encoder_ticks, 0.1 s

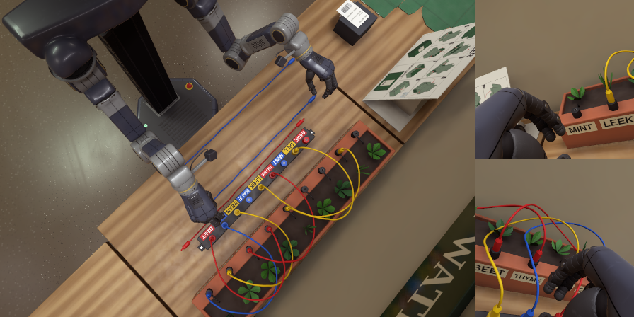R joints 6 54 -7 91 -2 -93 22, 640 -219 1048, 29 9 -95, 91 -33 24, 21, tips 15 29 124, 24 65 126, 6 65 125, -10 40 66, -22 40 59. L joints 14 43 1 103 8 -83 12, 610 295 1046, 47 -14 -87, -85 -33 -41, 21, tips 15 -28 124, 23 -64 126, 7 -65 125, -10 -40 66, -21 -40 59. Torso joints 533. Base. Camera 690 -199 1932, -13 16 -98, 71 70 2
2114,2664,1969,3078,2023,994,2300,21,15,29,124,24,65,126,6,65,125,-10,40,66,-22,40,59,2207,2533,2064,3220,2137,1105,2183,21,15,-28,124,23,-64,126,7,-65,125,-10,-40,66,-21,-40,59,533,0,0,2048

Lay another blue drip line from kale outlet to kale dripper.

2166,2636,1954,3096,2065,957,2169,22,15,29,124,24,65,126,7,65,126,-10,40,66,-22,40,59,2267,2562,2046,3163,2185,1028,2043,22,15,-28,124,23,-65,125,6,-66,125,-10,-40,66,-21,-40,59,533,0,0,2048
